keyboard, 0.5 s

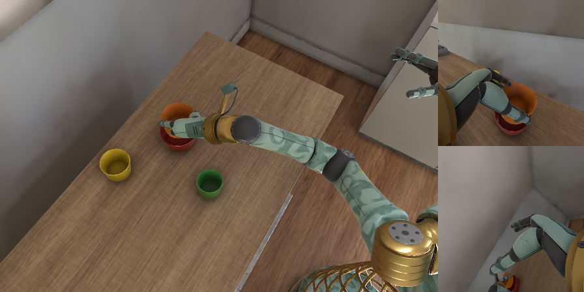R 341 499 429, -99 -14 7, 5 11 99, 81, tips 13 -10 103, 18 89 104, 3 90 105. L -68 734 480, -28 67 69, 93 0 37, 50, tips 12 4 105, 13 -80 106, 6 -38 53. Camera 1682, 3 87 49, 100 -3 0

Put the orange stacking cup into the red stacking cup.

L> a1 f1 s1 x15 thumb 1 0 0
